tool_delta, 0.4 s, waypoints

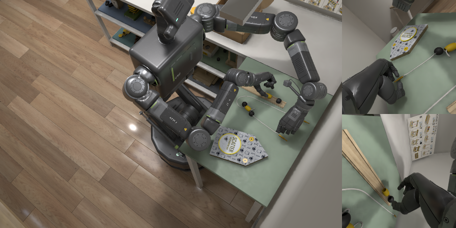R 258 1218 689, 51 77 -39, 61 1 80, 22, tips 15 21 124, 15 73 125, 6 44 74, -10 40 66, -21 39 60. L 300 1240 512, 0 100 0, 72 0 69, 6, tips 18 -32 106, 18 -62 108, 6 -43 74, -10 -41 66, -21 -39 60. Base. Camera 1283, -14 89 44, 99 16 0

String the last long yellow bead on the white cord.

R531503535499500499499t500499500i500500500m500500499r500500499l500500500 L509471550500500507501t500500500i500501500m500500500r500500499l499500499 B500500500
